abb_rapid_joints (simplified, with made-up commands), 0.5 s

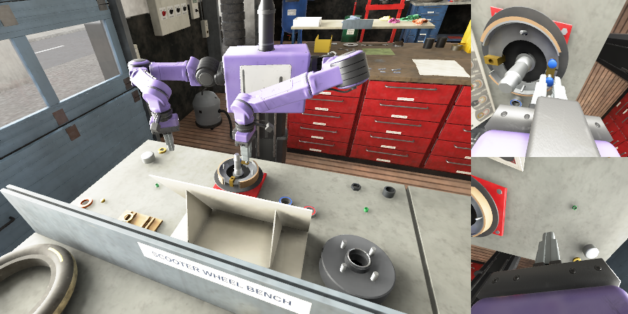R joints 164 86 19 129 -49 -111 -121, 378 -340 173, 0 0 -100, 30 -95 0, 0. L joints 109 7 70 111 -56 -80 18, 334 -59 107, 0 0 -100, -97 22 0, 15. Torso joints 820. Base. Camera 1104 50 672, -79 -16 -59, -15 99 -7
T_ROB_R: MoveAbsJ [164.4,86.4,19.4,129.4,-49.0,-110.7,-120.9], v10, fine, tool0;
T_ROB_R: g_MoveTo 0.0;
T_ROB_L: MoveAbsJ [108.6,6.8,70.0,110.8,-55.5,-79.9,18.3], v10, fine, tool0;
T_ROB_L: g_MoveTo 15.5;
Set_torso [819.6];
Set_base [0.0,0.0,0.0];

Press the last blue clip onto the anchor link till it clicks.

T_ROB_L: MoveAbsJ [107.4,6.4,68.7,110.6,-57.5,-78.6,18.2], v20, fine, tool0;
T_ROB_L: g_MoveTo 0.1;
Set_base [0.1,0.0,0.0];
